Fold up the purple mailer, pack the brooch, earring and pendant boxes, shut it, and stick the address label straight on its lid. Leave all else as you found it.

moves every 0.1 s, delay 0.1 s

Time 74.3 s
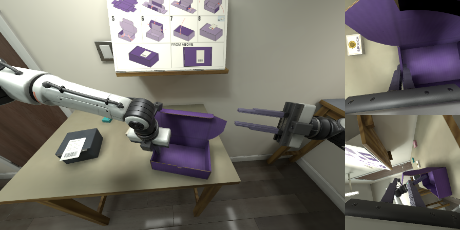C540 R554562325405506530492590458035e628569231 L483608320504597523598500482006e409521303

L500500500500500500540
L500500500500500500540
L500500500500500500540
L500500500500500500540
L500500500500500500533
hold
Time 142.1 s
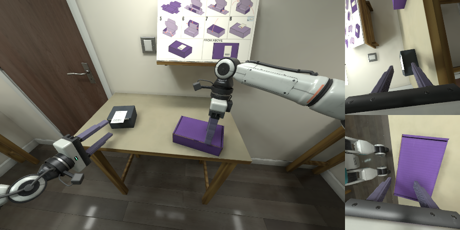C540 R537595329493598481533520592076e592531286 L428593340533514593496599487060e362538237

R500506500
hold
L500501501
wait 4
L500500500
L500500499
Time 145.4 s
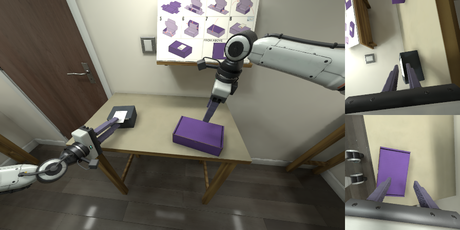C540 R538578348492598518537486592076e595521283 L433594352533514593496599487026e364541251

hold
R500500500500500500460
R500501500500500500460
hold
hold
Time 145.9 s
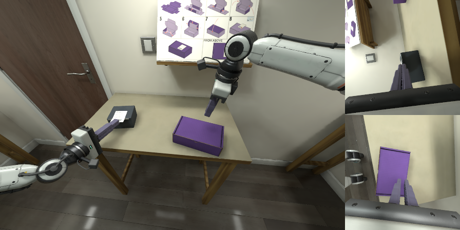C540 R538578348492598518537486592000e596521283 L433594353533513593497599488000e364541251

hold
hold
hold
hold
L500499495
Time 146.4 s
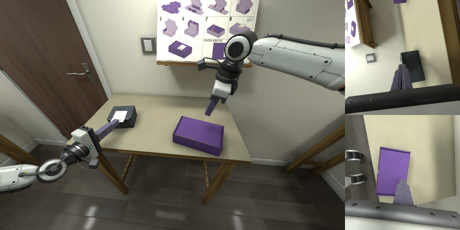C540 R538579348492598518537486592000e596521283 L433594353533512594497599488000e364541251

L501493485
L502487474
L504486467
L514488469500502500500
L530491477499505500500
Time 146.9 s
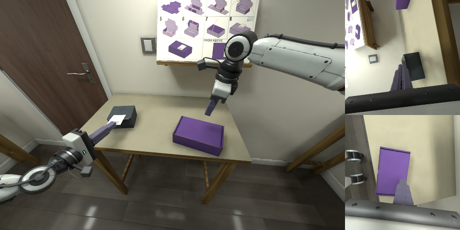C540 R538578348492598518537486592000e596521283 L434589342533514593496599487000e362539241

L542494485500508499500
L548496491502511498500
L550497494502512497500
L551497496502511497500
L552497497501509498500
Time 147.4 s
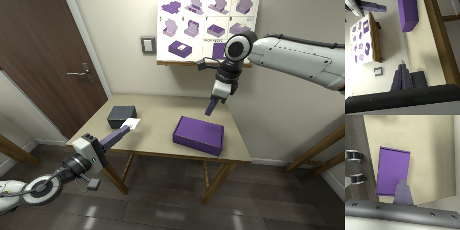C540 R538579348492598518537486592000e596521283 L456586334547512587496599489000e364541250

L552497498499508499500
L551498498498507500500
L551498498497506501500
L550498499495505503500e533504548
L548498499494503504500e539499549
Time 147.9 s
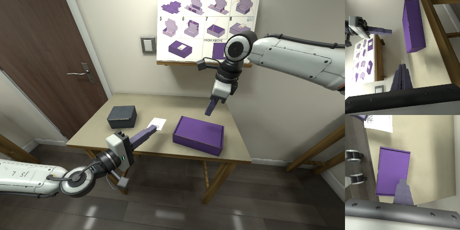C540 R538578348492598518537486592000e596521283 L484585333560512579496599488000e375548275

L547499498493502505500e542497546
L545499499493502505500e544495540
L544499499495503504500e542495533
L542499499496504502500e540495526
L541500499497505500500e534497520
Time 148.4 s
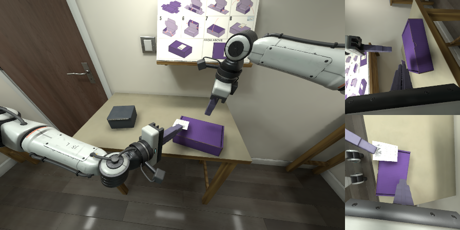C540 R538578348492598518537486592000e595521283 L510584333562526574487597477000e397546299

L539500499498505500500e531499516
L535503498498505500500e528501512
L528508498498504500500e523504508
L518509499499503500500e513503505
L507505500e505501502
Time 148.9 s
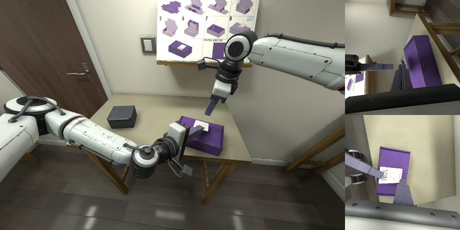C540 R538578348492598518537486592000e595521283 L530585332568529567485595474000e414546307

Le499501500
hold
hold
R500511499 L501508500
R499522498 L502516499
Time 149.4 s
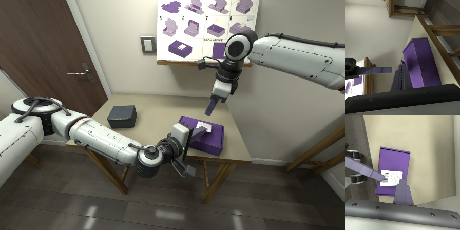C540 R538578348492598518537486592000e596521283 L532586332569529566484595474000e416547307

R499527498500501500500 L501518499
R500526498 L500515500
R500526499 L500509500
R500527500e501510501
R500522500e500506501
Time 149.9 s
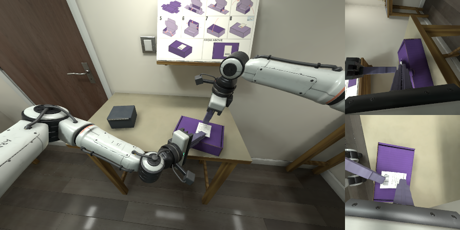C540 R538592347492598518538486592000e597527283 L532594332569529566484595474000e416553307

R500515500
R500509500
hold
hold
L500500500500500500510
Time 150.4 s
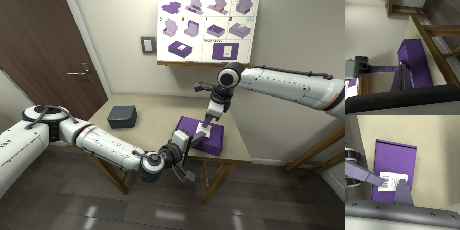C540 R538596348492598519537486592000e597529283 L532594332569529566484595474000e417553307

L500500500500500500508
hold
hold
hold
hold
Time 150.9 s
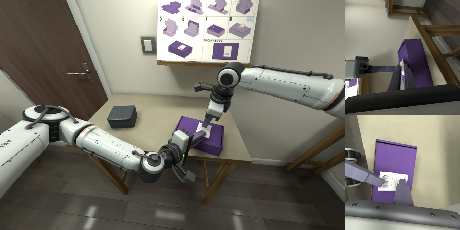C540 R538596348492598519537485592000e597529284 L532594332569529567484595475010e417553307

hold
L500500501
L498498498
L495495492
R499504498 L490494490e492494499
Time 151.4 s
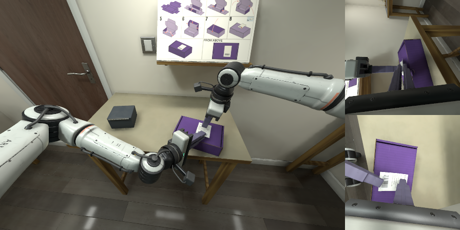C540 R538596348492598519537486592000e597529284 L532593331569529566484595475007e416553307

R498496496 L483494493
R496492489 L477493497
R493494481 L474492500
R492503481 L480494501
R496512490 L491497501
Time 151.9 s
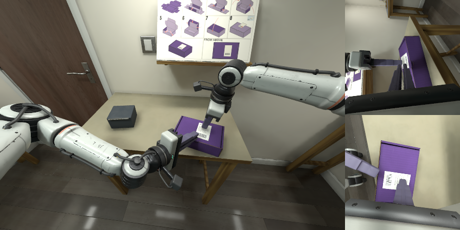C540 R536594342492598518537486592000e599528282 L522589328569529567484595474007e406549303

R500513498
R501508500
R500503498
R499495496
R496491489
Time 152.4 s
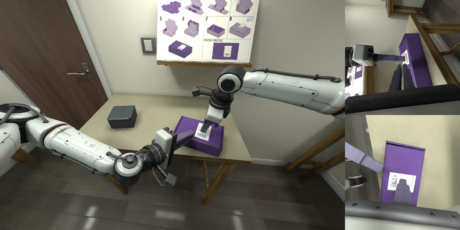C540 R535597340492598519538486592000e600529282 L520588328569529566484595474007e403548302

R493494481
R493504482
R497513491e502501499
R499513498
R500507500 L500501500
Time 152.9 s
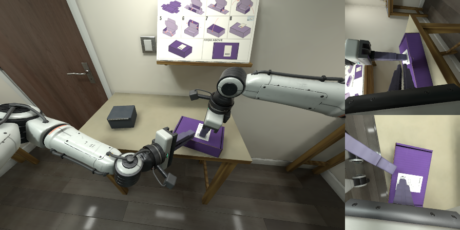C540 R532597333492598518537486592000e601528281 L520588328569529566484595474007e403548302

R500499500
R500484500
R500477500
R500485500
hold
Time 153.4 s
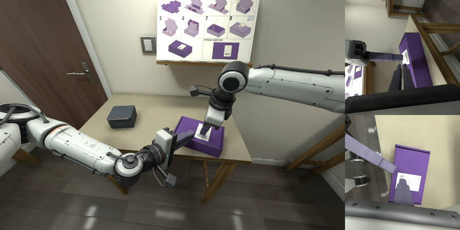C540 R532591333492598518537486592000e601525280 L520589328569529566484595474007e403548302

hold
hold
R515488490501503502540 L500500500500500500540
R530476480503506504540 L499498500501500500540
R537473475503508505540 L496484500507500498540
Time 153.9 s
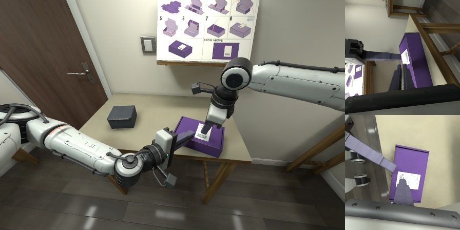C540 R535589331492598519539486591000e604525278 L520589328569529566484595474007e404548302

R538477474502509505540e537495460 L491469500512501495540e486499491
R539482474501509505540e536498456 L487463501515501493540e482497490
R540487472500510505528e534504453 L488462500516501493537
R542492471499510506500e530507450 L489462500516501494500
R539495473499510505500 L489465500514501494500
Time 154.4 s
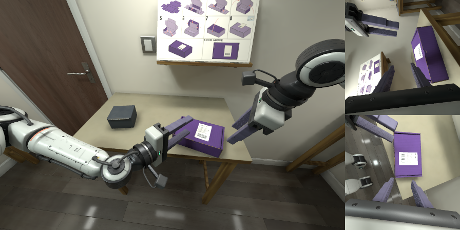C540 R556577317485596525555487582060e625524255 L515573328571508570492600496060e396547298

R524497482499506503500 L493479500509501496500
L498493500
hold
R500501501
hold
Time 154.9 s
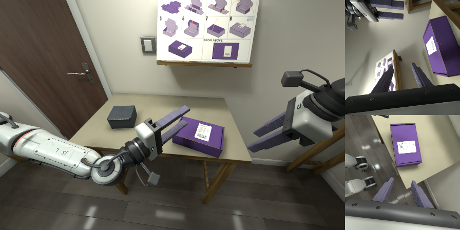C540 R566576310483595526563491577060e632526241 L512564328572495569498600509060e392547294

hold
hold
hold
hold
hold
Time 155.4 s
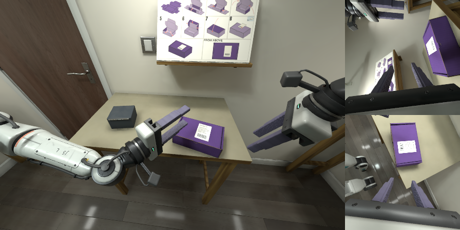C540 R566576310483595526563491577060e631526241 L512564328572495569498600510060e392547294

hold
hold
hold
hold
hold
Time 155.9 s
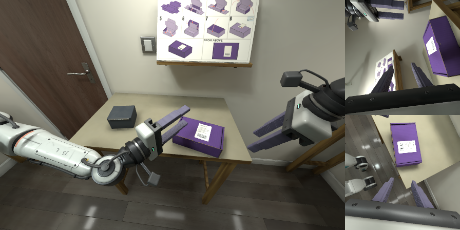C540 R566576310483595526563491577060e631526241 L512564328572495569498600509060e392547294

done
